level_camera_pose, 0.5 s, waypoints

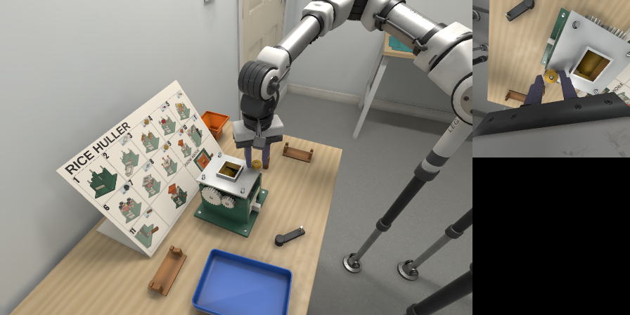R 43 451 453, 2 100 0, -98 2 -20, 32. Base. Camera 614, -2 69 72, 100 2 0
R511613363502600500402502480032 B500500500

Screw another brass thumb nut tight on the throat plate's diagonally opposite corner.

R510604373502600500409502459042
